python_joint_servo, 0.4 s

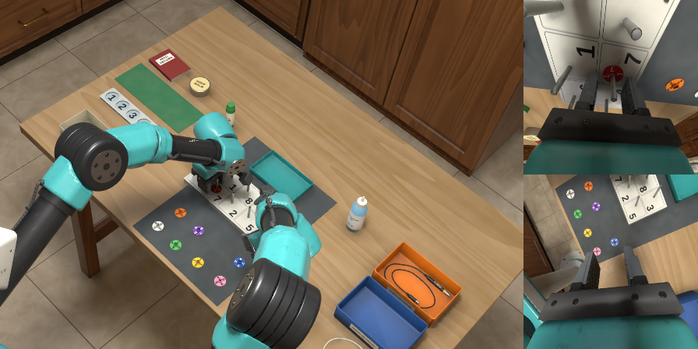R joints -8 24 112 25 26 105, 573 -156 185, 31 53 -79, 86 -51 0, 40. L joints -17 62 73 -24 54 106, 752 60 27, 0 0 -100, -96 28 0, 38. Camera -246 -461 1549, 57 22 -79, 47 -88 10
right.servo_j([-0.143, 0.412, 1.961, 0.432, 0.453, 1.828])
right.gripper.move(0.040)
left.servo_j([-0.288, 1.078, 1.268, -0.417, 0.942, 1.850])
left.gripper.move(0.038)

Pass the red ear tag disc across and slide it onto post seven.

left.servo_j([-0.300, 1.048, 1.259, -0.404, 0.981, 1.841])
